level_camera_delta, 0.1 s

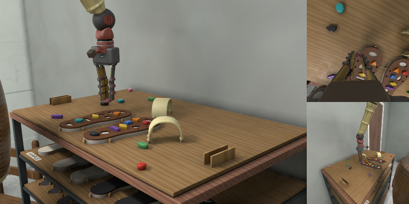R -179 284 1304, 0 100 1, 88 1 -47, 18. Base. Camera 369, -1 24 97, 100 3 0

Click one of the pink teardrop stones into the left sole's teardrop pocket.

R491506469500520500491 B500500500
